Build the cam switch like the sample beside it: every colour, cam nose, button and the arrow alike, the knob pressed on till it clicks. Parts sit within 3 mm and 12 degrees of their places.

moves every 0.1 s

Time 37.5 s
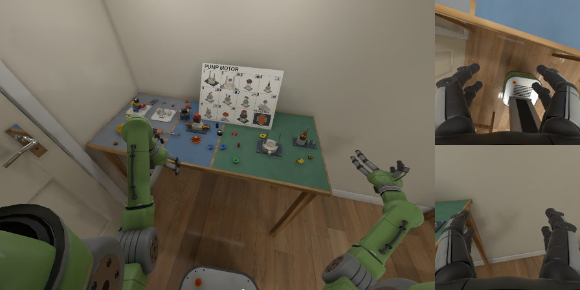C548 R667643353537514592593500462126t518426647i518574647m482574647r482426647e578629254 L446645348503599514600497497095t518557647i518446647m482446647r482554647e449617270

L531501525507512500500t500495500i500511500m500511500r500489500e506503511
L531502524506512500500t500493500i500511500m500511500r500489500e506502512
Re500500500 L532501523506513499500t500492500i500511500m500511500r500489500e506502513
L531501523506513498500t500491500i500512500m500512500r500488500
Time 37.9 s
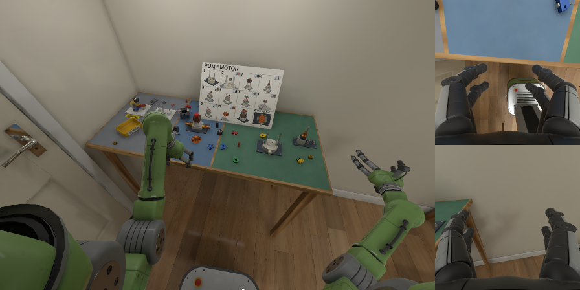C548 R666642353537514592593500462126t518426647i518574647m482574647r482426647e578629254 L460645359507597521598498478074t518549647i518459647m482459647r482541647e452617275

L530500522506513498500t500491500i500512500m500512500r500488500
L529499520506513498500t500491500i500511500m500511500r500489500
L528498519505513498500t500492500i500505500m500505500r500495500
L526497517505514498500t500489500i500504500m500504500r500496500
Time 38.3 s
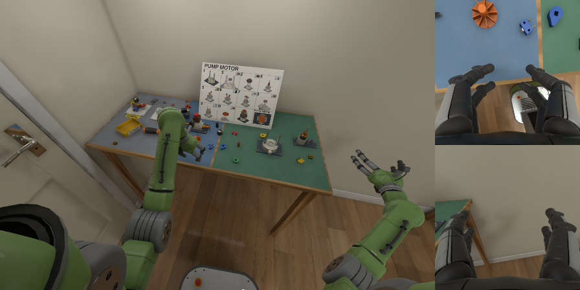C548 R667642353537514592593500462126t518426647i518574647m482574647r482426647e578629253 L473645368514595526591498459052t518538647i518469647m482469647r482531647e455618282

L525496516505514498500t500497500i500506499m500506499r500494499
L524495515505513497500t500485496i500525492m500525492r500475492
L523495514505513497500t500496500i500501500m500501500r500499500
L521495512504514497500t500490498i500508498m500508498r500492498
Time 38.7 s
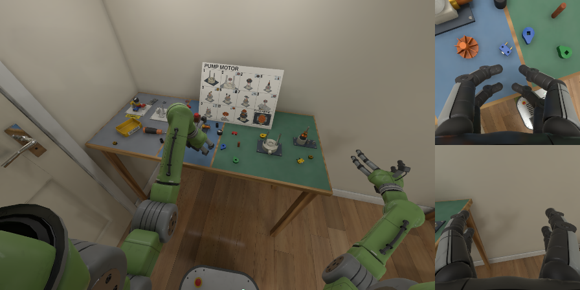C548 R666642353537514592593500462126t518426647i518574647m482574647r482426647e578629253 L485643375523593529581498441030t518527646i518481644m482481644r482519644e458618287

L520495511504514497500t500502501i500488503m500488503r500512503
L520494511504514497500
L520494511504513497500
L518494510504513497500
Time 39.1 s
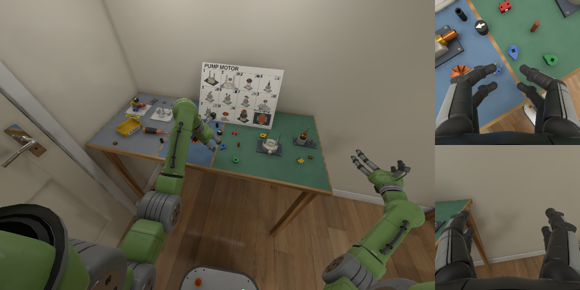C548 R666642353537514592593500462126t518426647i518574647m482574647r482426647e578629253 L494641380532591528567499426039t518528646i518473646m482473646r482527646e460616293

L518495509503513496500
L517495509503513496500
L516496509504514495500
L516497509504514495500
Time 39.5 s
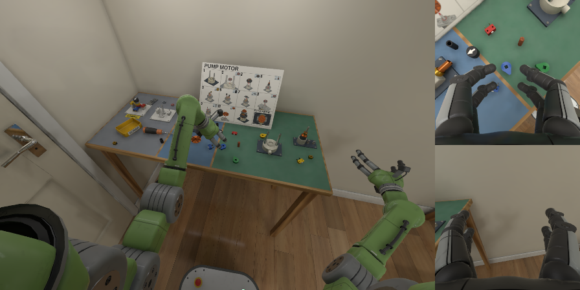C548 R666642353537514592593500462126t518426647i518574647m482574647r482426647e578629253 L502639384543587524550499413040t518528646i518472646m482472646r482528646e461614298

L515499509503513495500
L514501508503513495500
L512504508503513494500
L510507507502512494500
